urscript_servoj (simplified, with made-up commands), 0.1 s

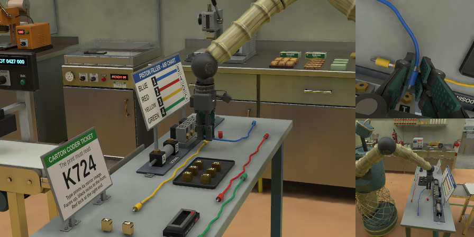R joints 127 10 39 95 -47 -53 45, 763 11 57, 1 -1 -100, -14 99 -1, 13. Torso joints 538. Camera -44 1609 617, 48 -84 -27, -87 -49 -3
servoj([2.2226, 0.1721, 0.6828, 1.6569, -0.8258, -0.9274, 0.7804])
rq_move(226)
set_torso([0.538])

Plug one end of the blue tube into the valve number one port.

servoj([2.2199, 0.1708, 0.6839, 1.6493, -0.8242, -0.9304, 0.7758])
rq_move(255)
